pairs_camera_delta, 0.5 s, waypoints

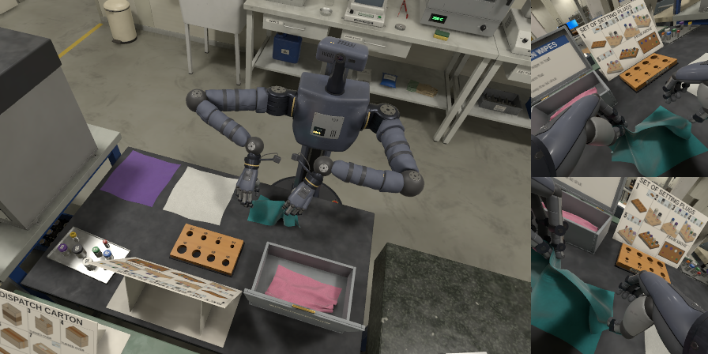R -48 91 1391, 12 71 70, -42 67 -61, 45, tips 15 17 124, 21 77 125, 4 77 125, -13 78 122, -28 79 110. L 82 117 1321, -33 51 79, 48 -63 61, 0, tips 12 -45 123, 22 -52 126, 4 -57 123, -12 -48 122, -28 -50 109. Base. Camera 2005, 6 -63 -77

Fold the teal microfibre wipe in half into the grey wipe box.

R: position x=+9 y=+17 z=+29 rotation rx=-1.0 ry=+2.6 rz=+3.4 grip=+1 thumb thumb_x=+0 thumb_y=+0 thumb_z=+0 index index_x=+0 index_y=+0 index_z=+0 middle middle_x=+0 middle_y=+0 middle_z=+0 ring ring_x=+0 ring_y=+0 ring_z=+0 little little_x=+0 little_y=+0 little_z=+0 | L: position x=+0 y=+0 z=+0 thumb thumb_x=+10 thumb_y=-41 thumb_z=-27 index index_x=-5 index_y=+30 index_z=-16 middle middle_x=+0 middle_y=+9 middle_z=-4 ring ring_x=+0 ring_y=+0 ring_z=+0 little little_x=+0 little_y=-1 little_z=+0 | base forward=+0 left=+0 turn_left=+0.0
